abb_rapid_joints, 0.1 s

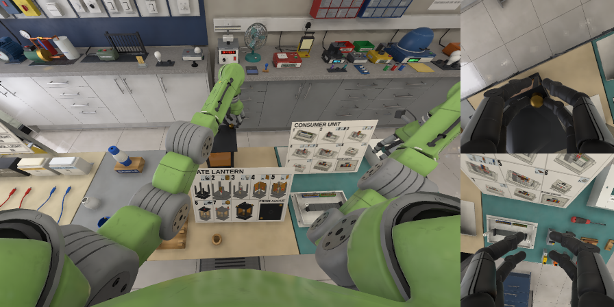R joints 52 25 77 14 68 -157 95, 403 -607 313, 0 1 -100, 19 -98 0, 39, tips 18 -27 147, 18 28 146, -18 28 146, -18 -28 146. L joints -22 48 46 4 38 -114 123, 660 -43 242, 9 -4 -99, -45 -90 0, 15, tips 18 15 147, 18 -16 147, -18 -20 147, -18 18 147. Torso joints 840. Base. Head -2 56. Camera 105 -6 794, 55 -2 -83, -4 -100 0
T_ROB_R: MoveAbsJ [52.1,25.1,77.2,13.9,68.1,-156.8,95.0], vmax, fine, tool0;
T_ROB_R: g_MoveTo 39.0;
T_ROB_R: Set_thumb [18.4,-27.5,146.8];
T_ROB_R: Set_index [18.4,27.5,146.1];
T_ROB_R: Set_middle [-18.4,27.5,146.3];
T_ROB_R: Set_ring [-18.4,-27.9,146.2];
T_ROB_L: MoveAbsJ [-22.3,48.4,46.1,4.4,37.6,-113.5,123.2], vmax, fine, tool0;
T_ROB_L: g_MoveTo 15.4;
T_ROB_L: Set_thumb [18.2,15.0,146.8];
T_ROB_L: Set_index [18.4,-16.4,146.5];
T_ROB_L: Set_middle [-18.4,-19.6,146.9];
T_ROB_L: Set_ring [-18.4,18.5,147.1];
Set_torso [839.5];
Set_base [0.0,0.0,0.0];
Set_head [-2.4,56.1];

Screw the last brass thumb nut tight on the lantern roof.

T_ROB_R: MoveAbsJ [52.0,25.1,77.1,13.9,68.1,-156.7,95.0], vmax, fine, tool0;
T_ROB_R: g_MoveTo 39.4;
T_ROB_R: Set_middle [-18.4,27.2,146.4];
T_ROB_R: Set_ring [-18.4,-27.2,146.4];
T_ROB_L: MoveAbsJ [-22.0,48.2,44.0,7.8,42.1,-116.6,95.9], vmax, fine, tool0;
T_ROB_L: g_MoveTo 0.0;
T_ROB_L: Set_thumb [18.2,5.0,141.8];
T_ROB_L: Set_index [18.4,-1.4,139.5];
T_ROB_L: Set_middle [-18.4,-1.6,139.9];
T_ROB_L: Set_ring [-18.4,1.5,140.1];
Set_base [-0.1,0.0,0.0];
